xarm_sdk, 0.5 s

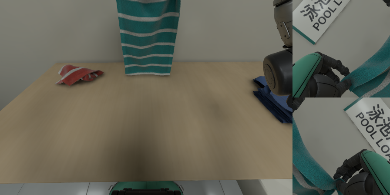R 721 -112 1238, 63 0 -78, 70 42 57, 0, tips 14 45 122, 24 57 126, 3 61 127, -13 50 122, -27 52 109. L 722 116 1237, 63 0 -77, -72 37 -59, 0, tips 27 -47 121, 32 -60 126, 4 -49 122, -12 -50 122, -28 -52 109. Base. Head 0 35. Camera 189 0 1197, 66 0 -75, 0 -100 0
right.set_servo_cartesian([721.5, -112.2, 1238.4, 143.8, 15.5, 109.9])
right.set_gripper_position(0)
right.move_thumb(13.7, 45.2, 121.8)
right.move_index(23.6, 57.1, 125.9)
right.move_middle(3.0, 61.1, 127.4)
right.move_ring(-12.6, 49.8, 122.0)
right.move_little(-27.0, 51.7, 109.2)
left.set_servo_cartesian([722.2, 115.7, 1237.0, -142.8, 13.5, -107.5])
left.set_gripper_position(0)
left.move_thumb(26.6, -46.6, 121.4)
left.move_index(32.4, -59.7, 126.2)
left.move_middle(4.5, -49.0, 122.1)
left.move_ring(-12.3, -50.3, 121.7)
left.move_little(-27.7, -52.2, 109.4)
base.move(0.0, 0.0, 0.0)
head.move(0.0, 35.1)

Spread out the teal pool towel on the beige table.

right.set_servo_cartesian([735.0, -112.0, 1248.6, 142.6, 15.9, 109.8])
right.move_thumb(18.9, 72.8, 106.7)
right.move_index(19.8, 37.6, 117.5)
right.move_middle(5.0, 46.1, 120.1)
right.move_little(-27.0, 51.6, 109.2)
left.set_servo_cartesian([735.1, 116.2, 1247.1, -142.1, 13.7, -107.4])
left.move_thumb(19.7, -72.4, 107.4)
left.move_index(19.8, -35.4, 116.5)
left.move_middle(4.7, -46.0, 120.4)
left.move_ring(-12.3, -49.2, 121.7)
left.move_little(-27.7, -51.2, 109.4)
base.move(0.0, -0.2, 0.0)
